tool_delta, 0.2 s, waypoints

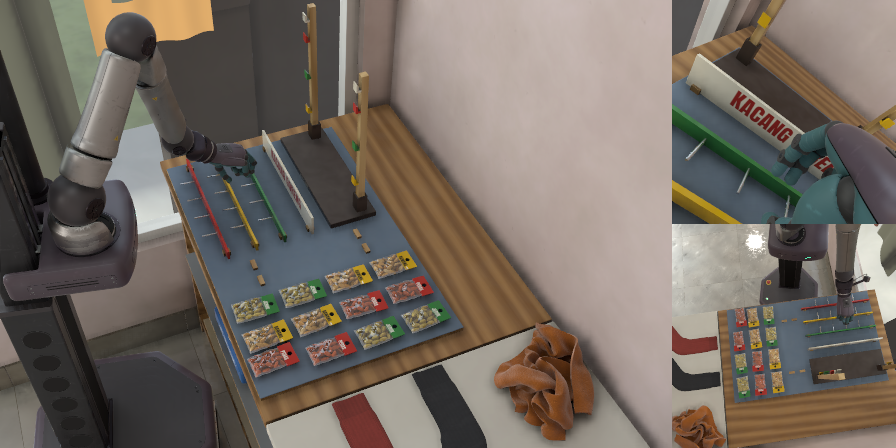R -245 1406 1551, 12 99 9, 90 -15 42, 33, tips 15 23 124, 24 71 126, 6 71 125, -10 40 66, -21 39 59. Base. Camera 1501, 1 72 70, 100 -1 0

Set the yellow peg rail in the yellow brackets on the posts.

R489480521516496505501t500499500i500500500m500500500r500500500l500500500 B500500500
